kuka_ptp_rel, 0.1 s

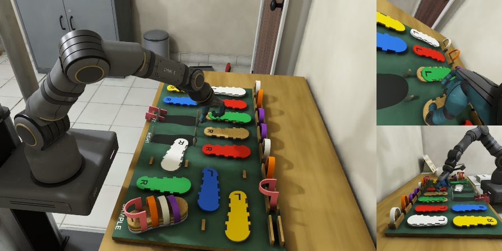R joints 20 34 54 106 -46 23 21, 489 243 53, -3 0 -100, 78 62 -3, 31, tips 13 9 91, 13 69 91, 5 37 62. Torso joints 461. Base. Camera 488 -570 650, -8 79 -61, 99 10 1

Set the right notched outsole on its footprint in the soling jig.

PTP_REL {A1 -4.35, A2 -4.60, A3 -4.63, A4 4.10, A5 -5.17, A6 1.04, A7 13.90}
GRIP(30.7)
